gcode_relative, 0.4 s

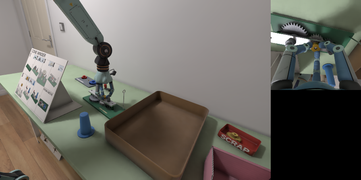R 463 -229 66, -1 0 -100, -52 -85 0, 19, tips 0 -19 146, 16 8 145, -11 11 145. Base. Camera 3 -645 403, 81 40 -43, 47 -88 8

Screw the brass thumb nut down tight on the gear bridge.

G91 G1 X0.0 Y0.0 Z0.0 A0.0 B0.0 C0.0 S25.7
M100 (thumb) -1.0 -34.1 18.2
M100 (index) 41.6 16.3 29.2
M100 (middle) -27.3 34.7 27.3
